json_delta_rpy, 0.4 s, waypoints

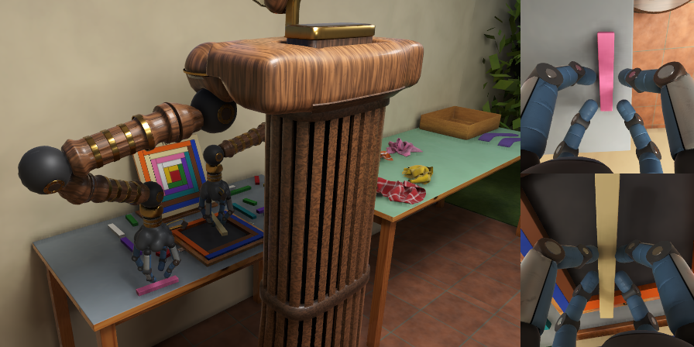R 463 -26 855, -4 1 -100, 88 47 -3, 35, tips 0 -28 178, 27 0 179, 0 27 178, -28 -1 178. L 275 354 862, 0 0 -100, -78 -63 0, 47, tips 0 34 179, 34 0 179, 0 -33 179, -34 0 179. Base. Camera -905 949 1715, 70 -62 -36, -66 -75 1

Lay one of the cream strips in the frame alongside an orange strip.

{"right": {"position": {"x": -17.3, "y": 83.6, "z": -2.1}, "rotation": {"roll": 0.5, "pitch": 0.1, "yaw": 14.9}, "grip": 0.10, "thumb": {"thumb_x": 0.0, "thumb_y": 2.5, "thumb_z": -1.1}, "index": {"index_x": -3.9, "index_y": -3.5, "index_z": -1.4}, "middle": {"middle_x": -2.7, "middle_y": -3.1, "middle_z": -1.1}, "ring": {"ring_x": 3.2, "ring_y": 2.7, "ring_z": -1.2}}, "left": {"position": {"x": 0.0, "y": 0.1, "z": -0.1}, "index": {"index_x": 0.1, "index_y": 0.1, "index_z": 0.0}, "middle": {"middle_x": 0.0, "middle_y": 0.5, "middle_z": 0.1}, "ring": {"ring_x": -0.2, "ring_y": -0.3, "ring_z": 0.0}}}
